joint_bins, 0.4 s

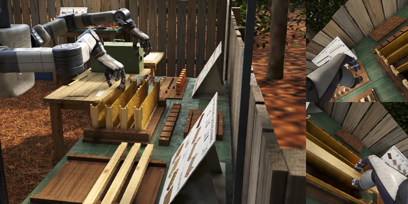R joints 93 13 -86 107 -123 100 -83, 503 40 184, 0 -2 -100, 99 -11 0, 22, tips 15 29 124, 24 66 126, 7 66 125, -10 43 56, -22 42 51. L joints 126 75 -117 93 92 -61 12, 575 454 244, 0 1 -100, -99 10 0, 21, tips 15 -29 125, 24 -65 125, 7 -65 125, -10 -40 65, -21 -39 60. Torso joints 676. Base. Camera 779 -1493 603, -7 95 -30, 100 7 0

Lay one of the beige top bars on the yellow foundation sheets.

138 82 117 101 139 131 148 18 128 128 128 128 128 128 128 128 128 128 128 128 128 128 128 138 126 114 128 131 132 128 56 128 128 128 128 128 128 128 128 128 128 128 128 128 128 128 129 128 128 128
